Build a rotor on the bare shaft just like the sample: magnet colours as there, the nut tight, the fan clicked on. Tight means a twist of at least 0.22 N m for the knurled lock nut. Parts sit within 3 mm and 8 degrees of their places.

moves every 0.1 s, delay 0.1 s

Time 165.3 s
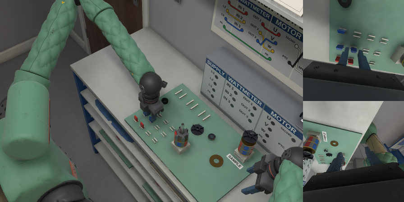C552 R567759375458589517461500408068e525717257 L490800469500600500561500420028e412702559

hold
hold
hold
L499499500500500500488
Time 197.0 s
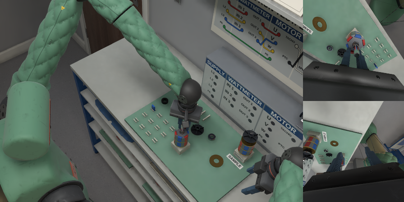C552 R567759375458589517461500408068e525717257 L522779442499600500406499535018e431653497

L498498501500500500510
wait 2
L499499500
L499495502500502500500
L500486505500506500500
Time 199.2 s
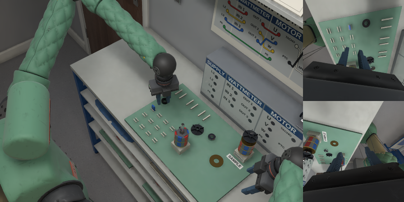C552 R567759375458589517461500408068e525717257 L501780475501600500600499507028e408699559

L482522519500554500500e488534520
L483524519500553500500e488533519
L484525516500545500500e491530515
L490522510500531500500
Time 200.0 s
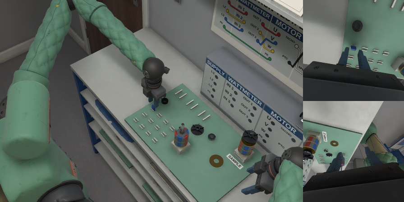C552 R567759375458589517461500408068e525717257 L493796485500600500560500420028e401716568

L499498501500500500500
hold
L499499500
hold
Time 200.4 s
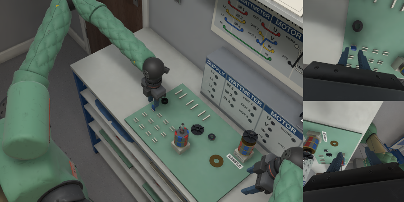C552 R567759375458589517462500408068e525717257 L493796485500600500560500420028e401716569

hold
hold
L499499499
hold
hold
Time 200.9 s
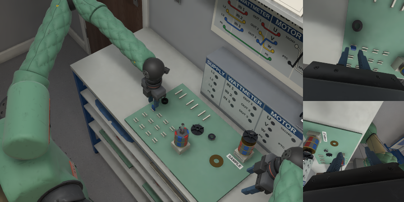C552 R567759375458589517461500408068e525717257 L493796485500600500560500420028e401716568

L498499501
L498500501
L498505500
L499511500
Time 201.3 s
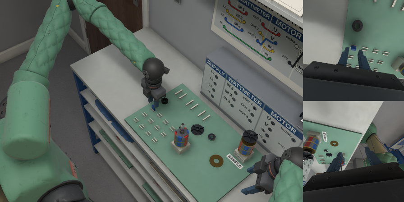C552 R567759375458589517461500408068e525717257 L493796485500600500560500420028e401716568

L499512500
L499509501
L499504500
hold
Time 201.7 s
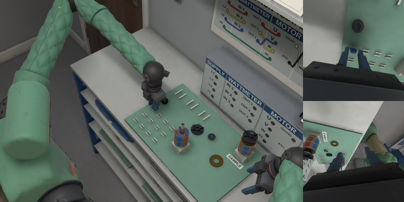C552 R567759375458589517461500408068e525717257 L493801485500600500560500420028e402718569

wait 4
L499499501
hold
L499498501
hold
hold
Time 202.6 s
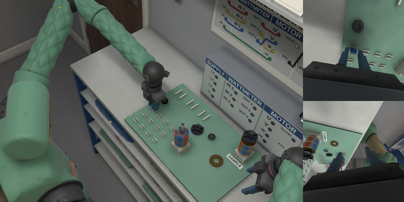C552 R567759375458589517461500408068e525717257 L493801485500600500560500420028e402718569

L498499500500500500488
hold
hold
hold
L499498501
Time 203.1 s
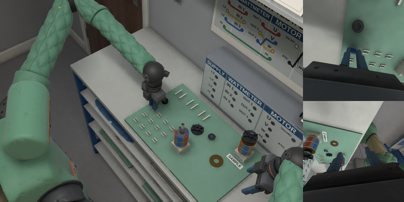C552 R567759375458589517461500408068e525717257 L493801485500600500560500420018e402718569

L499490500500501500500e502495498
L499480499500504500500e501491497
L502467493500513500500e505488495
L506458487500523500500e511487492
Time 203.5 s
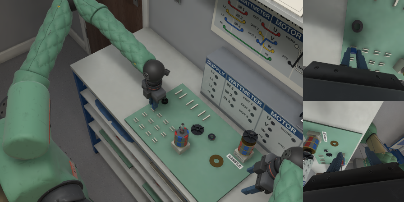C552 R567759375458589517462500408068e525717257 L493797485500600500558500419018e401716568

L512456476500534500500e522486488
L516458467500542500500e533488484
L520463460500546500500e542491481
L522468457500547500500e547495478
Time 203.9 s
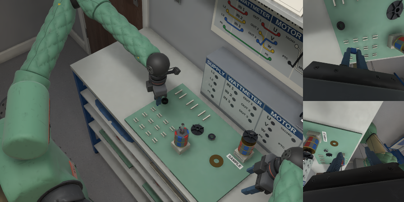C552 R567759375458589517461500408068e525717257 L499778473500600500507500400018e413708561

L524474454500548500500e551498475
L525479451500547500500e553501473
L525486451500542500500e554504471
L522494457499533499500e547507473
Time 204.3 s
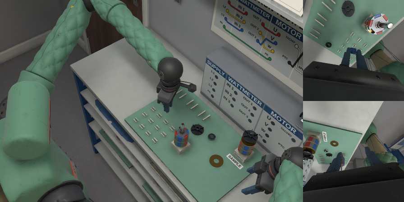C552 R567759375458589517462500408068e525717257 L509768453500600500443500418018e433707550

L517502468499524499500e538513480
L511508480500514499500e533532491
L504509491500506500500e524535498
L500506497e513523500
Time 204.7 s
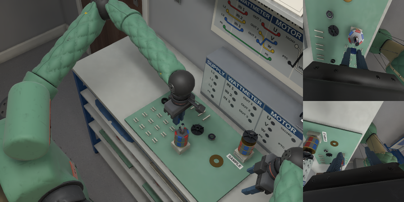C552 R567759375458589517461500408068e525717257 L516770441500600500421500439018e445715545

L499501500
L498500500
L498500500
hold
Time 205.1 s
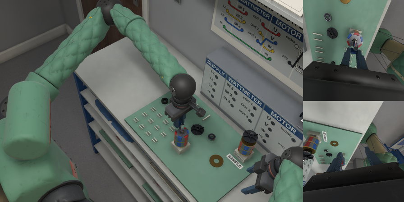C552 R567759375458589517461500408068e525717257 L516771441500600500421500439018e446717545

L499500501
hold
hold
hold
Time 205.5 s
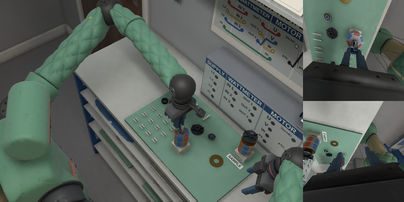C552 R567759375458589517461500408068e525717257 L516772441500600500421500439018e446717545

hold
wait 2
L499500500500501499500e506512500
L499501500e506515501
L498502501500501500500
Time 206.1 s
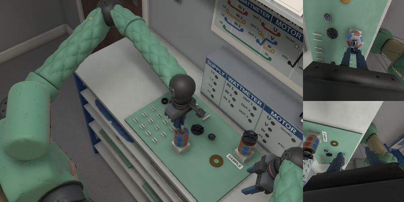C552 R567759375458589517461500408068e525717257 L516772441500600500420500440018e446718546

L498501501
L498502500
L498504500
L499505500
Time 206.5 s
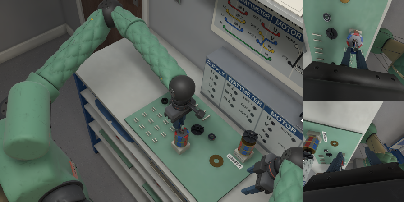C552 R567759375458589517461500408068e525717257 L516773441500600500420500440018e447720546

L499504500
L499504500
L498504500
L498504500
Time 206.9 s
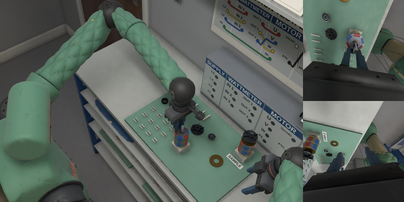C552 R567759375458589517461500408068e525717257 L516776441500600500420500440018e447722546

L498504500
L499505501
L499504501
hold
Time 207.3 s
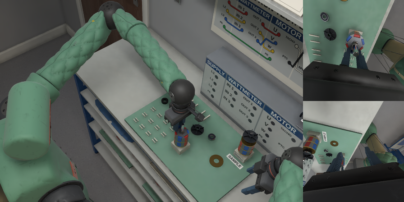C552 R567759375458589517461500408068e525717257 L516778441500600500420500440018e447723546

hold
hold
L498498500500500500540
L498498500500500500540
L499498500500500500540
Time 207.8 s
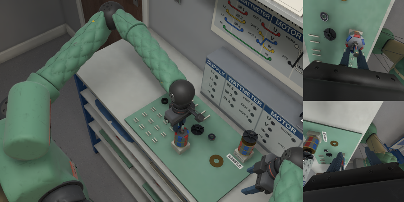C552 R567759375458589517461500408068e525717257 L516779441500600500420500440033e447724547

L499499500500500500525
hold
hold
L498495501500499500500
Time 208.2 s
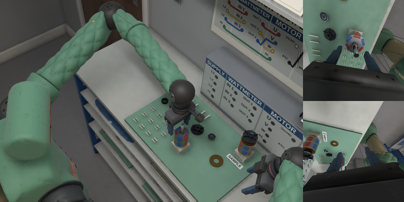C552 R567759375458589517461500408068e525717257 L516779441500600500420500440068e448724546

L497488503500497500500
L502485501501491501500
L511490495502481502500e514488484
L521497488503470504500e523485475
